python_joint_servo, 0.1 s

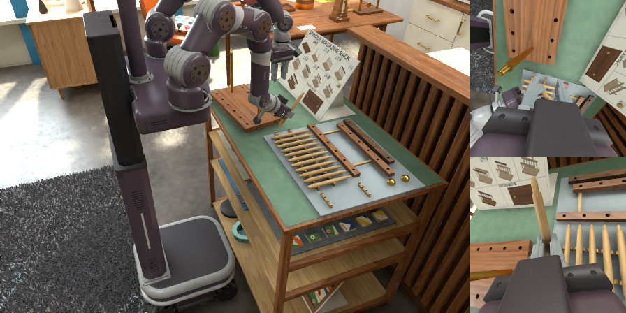R joints -22 42 57 81 0 -51 9, 501 -15 109, 73 29 -62, 27 -95 -13, 14. L joints -13 36 23 81 -1 40 110, 495 87 224, -1 1 -100, 99 11 0, 34. Torso joints 844. Base. Camera -150 -1159 908, 27 74 -62, 94 -35 -1
right.servo_j([-0.377, 0.733, 0.989, 1.408, 0.002, -0.897, 0.160])
right.gripper.move(0.014)
left.servo_j([-0.235, 0.634, 0.403, 1.420, -0.013, 0.691, 1.924])
left.gripper.move(0.034)
torso.move(0.844)
base.move(0.000, 0.000, 0.000)

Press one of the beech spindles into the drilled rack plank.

right.servo_j([-0.370, 0.768, 1.051, 1.366, -0.002, -1.118, 0.122])
right.gripper.move(0.000)
left.servo_j([-0.294, 0.703, 0.388, 1.355, -0.006, 0.698, 1.976])
